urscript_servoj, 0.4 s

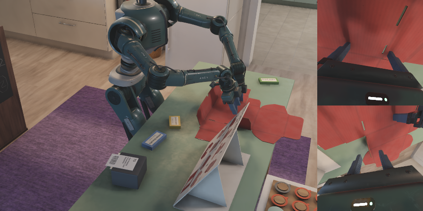R joints 75 38 -84 85 74 -61 51, 583 -148 903, 33 25 -91, 0 97 26, 50. L joints 82 10 -115 64 86 -58 58, 555 60 796, 15 0 -99, 0 100 0, 110. Torso joints 412. Base. Camera 842 -1604 1812, -35 77 -53, 91 42 0
servoj([1.3009, 0.6622, -1.4699, 1.4815, 1.2844, -1.0679, 0.8825]) # right
rq_move(139) # right
servoj([1.4306, 0.1798, -2.0058, 1.1176, 1.5095, -1.0161, 1.0188]) # left
rq_move(0) # left
set_torso([0.412])
set_base([0.000, 0.000, 0.0000])

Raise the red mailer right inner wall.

servoj([1.3321, 0.8641, -1.5212, 1.6510, 1.3817, -1.2497, 0.8082]) # right
servoj([1.4044, 0.1705, -2.0126, 1.0925, 1.5081, -0.9996, 1.0000]) # left
set_torso([0.410])
set_base([0.000, 0.000, 0.0001])
